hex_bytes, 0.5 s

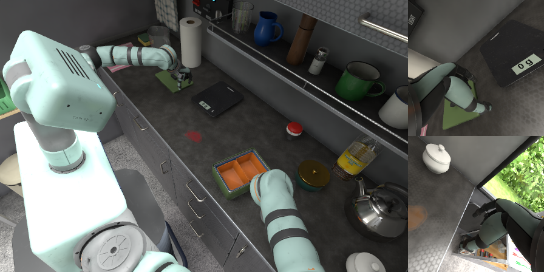R 208 643 158, -2 100 8, 43 8 -90, 38, tips 11 3 105, 18 71 106, 5 37 63. L -73 677 847, -2 100 -4, -61 -4 -79, 35, tips 13 -7 105, 13 -72 105, 5 -37 62. Camera 768, 2 78 63, 100 -2 0

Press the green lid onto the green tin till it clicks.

8007FF8008008008008988008008008008008008008008005F06E085583283636C910800800800800800800800800800
